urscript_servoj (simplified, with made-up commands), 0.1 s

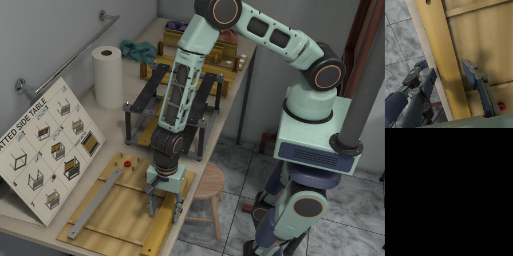R joints -25 55 18 108 -40 24 -15, 374 296 49, 0 0 -100, 100 -1 0, 62. Torso joints 444. Camera 135 1094 1049, 17 -76 -63, -96 -27 7
servoj([-0.4444, 0.9579, 0.3214, 1.8877, -0.6983, 0.4105, -0.2673])
rq_move(141)
set_torso([0.444])

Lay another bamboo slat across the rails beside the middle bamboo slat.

servoj([-0.4434, 0.9571, 0.3205, 1.8901, -0.6990, 0.4088, -0.2676])
rq_move(183)
